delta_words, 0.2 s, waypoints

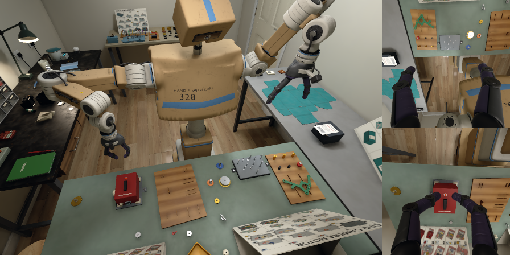R -336 696 500, 0 100 0, 98 0 20, 22, tips 0 -20 146, 0 19 146. L 358 410 556, 0 100 0, -98 0 -20, 126, tips 0 75 146, 0 -74 147. Base. Camera 888, -1 71 70, 100 1 0

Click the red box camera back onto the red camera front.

done
